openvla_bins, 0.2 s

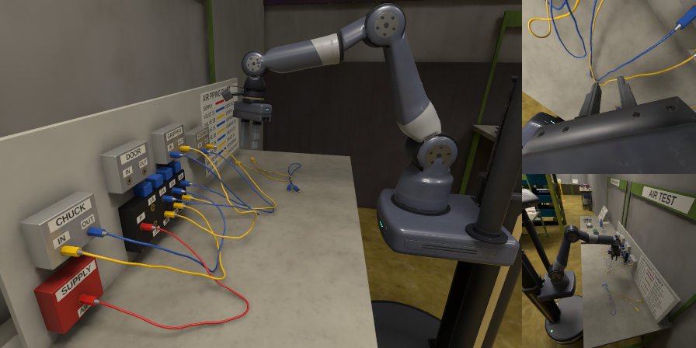R -35 -88 919, -10 96 26, -74 -24 62, 30. Base. Camera 458, 0 -93 -37

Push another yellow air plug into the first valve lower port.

159 136 157 127 83 111 70 128 128 128
